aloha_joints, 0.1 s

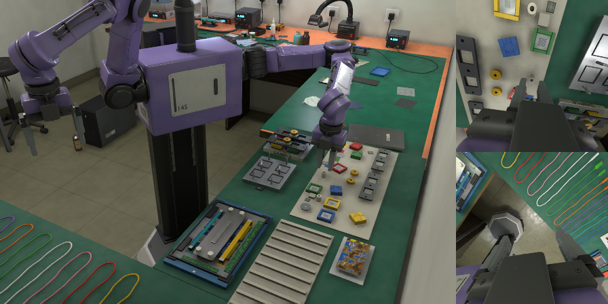R joints 165 -15 -51 105 49 -93 -26, 365 -459 1090, 0 0 -100, 0 -100 0, 94. L joints 104 65 73 113 -55 -101 22, 464 273 852, 0 0 -100, -83 -55 0, 25. Torso joints 653. Base. Camera 1260 -489 1563, -75 40 -53, 47 88 -1
[1.817, 1.132, 1.271, 1.974, -0.959, -1.765, 0.385, 0.27, 2.883, -0.255, -0.893, 1.825, 0.856, -1.629, -0.458, 1.00, 0.653, 0.000, 0.000, 0.000]

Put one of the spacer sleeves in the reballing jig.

[1.812, 1.131, 1.272, 1.973, -0.965, -1.758, 0.380, 0.27, 2.884, -0.255, -0.893, 1.822, 0.857, -1.632, -0.456, 1.00, 0.652, 0.000, 0.000, 0.000]
